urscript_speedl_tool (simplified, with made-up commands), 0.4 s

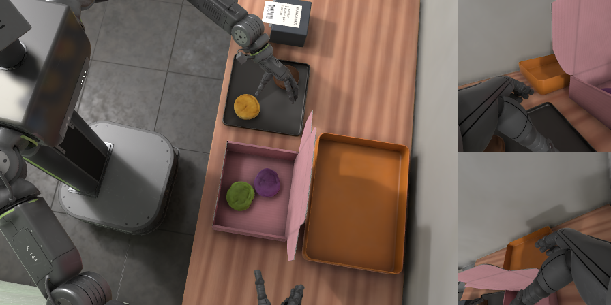R 102 936 -8, 17 32 93, 87 39 -30, 81, tips 13 -10 103, 18 89 104, 3 90 105, -11 90 102, -24 88 86. L 135 1191 499, -4 79 -61, -95 17 27, 81, tips 13 12 103, 17 -91 104, 3 -91 104, -11 -92 102, -23 -87 86. Base. Camera 1284, 0 96 27, 100 0 0

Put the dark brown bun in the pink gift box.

right: speedl(in_tool([0.000, 0.000, 0.001, 0.00, 0.00, 0.00]), a=5)
right: rq_move(0)
right: set_thumb([0.000, 0.000, 0.000])
right: set_index([0.000, 0.000, 0.000])
right: set_middle([0.000, 0.000, 0.000])
right: set_ring([0.000, 0.000, 0.000])
right: set_little([0.000, 0.000, 0.000])
left: speedl(in_tool([-0.164, -0.018, -0.095, 0.21, 0.00, -0.28]), a=5)
left: rq_move(0)
left: set_thumb([0.000, 0.000, 0.000])
left: set_index([0.000, 0.000, 0.000])
left: set_middle([0.000, 0.000, 0.000])
left: set_ring([0.000, 0.000, 0.000])
left: set_little([0.000, 0.000, 0.000])
set_base([0.000, 0.000, 0.000])
